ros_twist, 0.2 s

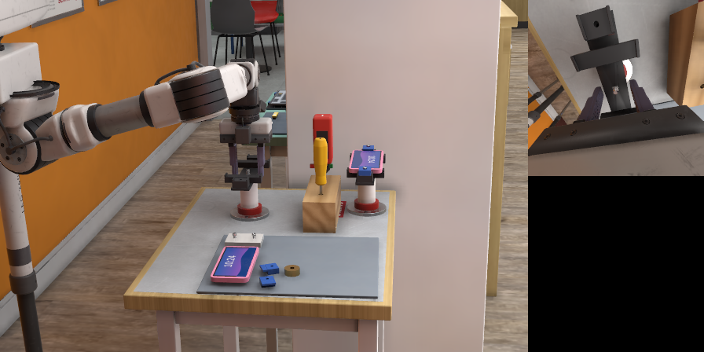R 614 306 104, 1 0 -100, 100 -5 1, 48. Base. Camera 859 -1475 665, -11 95 -30, 99 11 -3

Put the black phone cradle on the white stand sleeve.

twist: {linear: {x: 0.000, y: 0.000, z: 0.000}, angular: {x: 0.00, y: 0.00, z: 0.00}}
gripper: {position: 0.053}
cmd_vel: {linear: {x: 0.000, y: 0.000}, angular: {z: 0.00}}
